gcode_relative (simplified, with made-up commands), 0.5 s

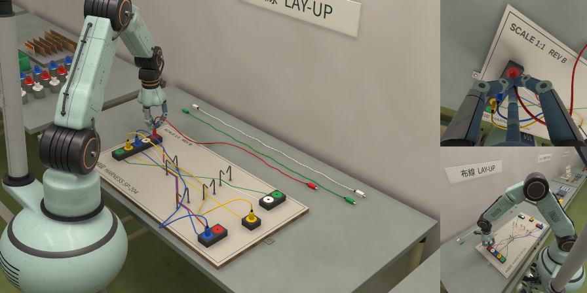R 417 250 69, 0 0 -100, -3 -100 0, 0, tips 0 -8 144, 8 3 145, -8 3 145. Base. Camera -582 -1177 1044, 57 63 -52, 73 -68 -1

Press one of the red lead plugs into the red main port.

G91 G1 X-1.9 Y0.9 Z-10.6 A0.0 B0.0 C-0.5 S0.0
M100 (middle) -1.0 -0.3 -0.5
